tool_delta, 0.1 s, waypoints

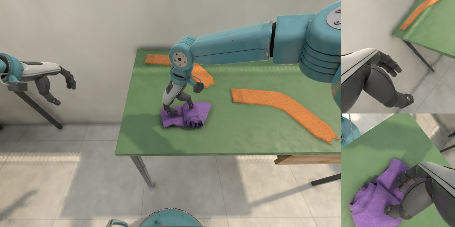R 46 448 341, 50 87 4, -86 50 -6, 46, tips 15 16 124, 21 78 125, 4 77 125. L -339 354 334, 0 100 0, -25 0 -97, 56, tips 15 -11 124, 21 -82 125, 4 -82 125. Base. Head 0 54. Camera 1287, 0 81 58, 100 0 0

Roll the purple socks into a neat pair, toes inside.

R500498497500501500501t500500500i500500500m500499500 L500500501500500500501t500500500i499500500m500500500 B500500500 E498500
